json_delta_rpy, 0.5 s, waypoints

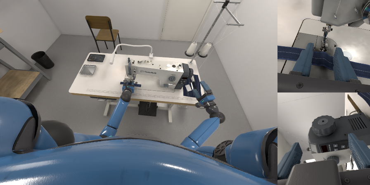R 523 -381 159, 95 31 0, 0 1 -100, 94. L 609 136 20, 91 0 -41, 0 -100 0, 40. Camera 95 7 744, 50 5 -86, 10 -99 0

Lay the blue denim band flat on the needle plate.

{"right": {"position": {"x": 0.8, "y": 0.2, "z": -0.4}}, "left": {"position": {"x": 27.6, "y": 1.0, "z": -3.2}, "rotation": {"roll": 0.1, "pitch": 0.5, "yaw": 0.1}}}
